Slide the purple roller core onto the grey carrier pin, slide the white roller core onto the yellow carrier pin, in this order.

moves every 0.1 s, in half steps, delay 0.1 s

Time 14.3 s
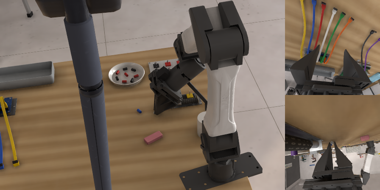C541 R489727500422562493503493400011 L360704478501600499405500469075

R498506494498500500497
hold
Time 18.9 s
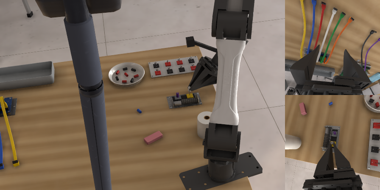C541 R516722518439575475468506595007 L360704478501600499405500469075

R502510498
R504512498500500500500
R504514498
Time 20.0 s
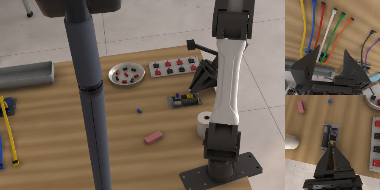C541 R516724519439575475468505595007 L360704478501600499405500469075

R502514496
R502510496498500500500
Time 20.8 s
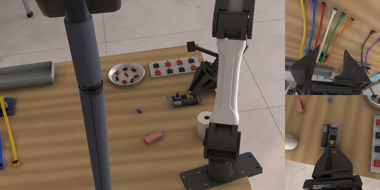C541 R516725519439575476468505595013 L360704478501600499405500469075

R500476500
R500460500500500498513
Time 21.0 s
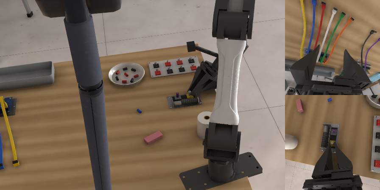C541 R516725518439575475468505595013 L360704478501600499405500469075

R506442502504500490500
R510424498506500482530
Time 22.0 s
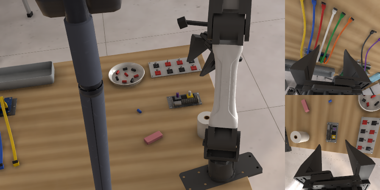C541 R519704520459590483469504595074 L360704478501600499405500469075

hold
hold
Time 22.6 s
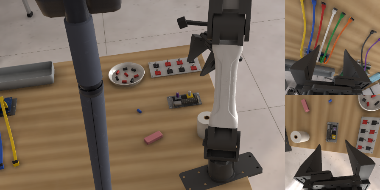C541 R519704520460590484469504595074 L360704478501600499405500469075

hold
hold
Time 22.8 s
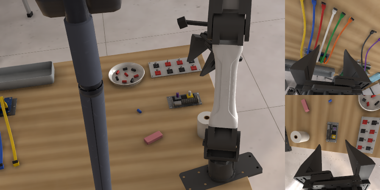C541 R519704520460590484469504595074 L360704478501600499405500469075

done
